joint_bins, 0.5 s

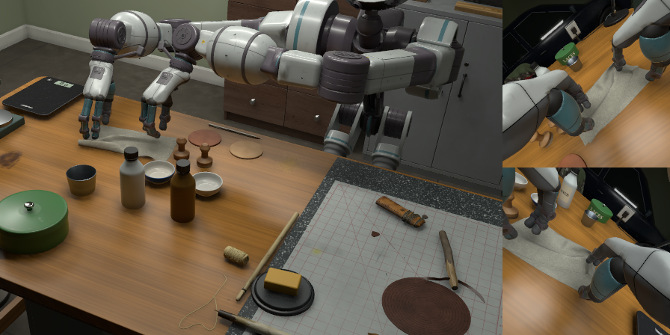R joints 20 75 32 105 82 -72 -4, 629 -619 939, 3 1 -100, 98 19 3, 71, tips 21 36 153, 30 124 155, 6 130 154. L joints 134 -18 -91 82 61 -89 93, 613 -446 963, 4 0 -100, -99 13 -4, 24, tips 21 -36 153, 30 -80 155, 6 -80 155. Torso joints 316. Camera 1947 360 1840, -78 -31 -54, -40 91 6

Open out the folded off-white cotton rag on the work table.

130 130 129 127 130 126 129 153 128 128 128 128 130 127 128 128 128 128 128 128 128 128 128 128 51 128 128 128 128 128 128 128 128 128 128
